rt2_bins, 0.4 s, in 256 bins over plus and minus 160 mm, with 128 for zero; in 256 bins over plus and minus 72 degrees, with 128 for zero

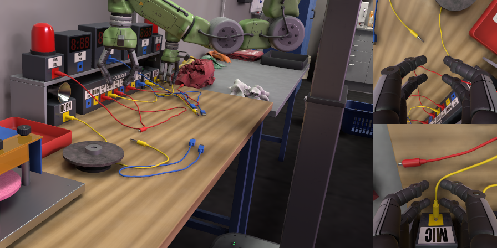R 576 -292 25, 2 0 -100, -1 100 0, 17, tips 18 -17 146, 18 17 146, -18 16 146, -18 -16 146. L 438 399 180, 0 0 -100, 87 50 0, 27, tips 19 22 147, 18 -21 146, -18 -21 146, -18 21 146. Base. Camera -148 1423 461, 32 -89 -32, -93 -37 9

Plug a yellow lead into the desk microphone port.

0 128 129 128 128 128 128 241 128 132 129 128 125 129 128 125 129 128 131 129 128 128 128 128 128 128 200 128 128 128 128 128 128 128 128 128 128 128 128 128 128 128
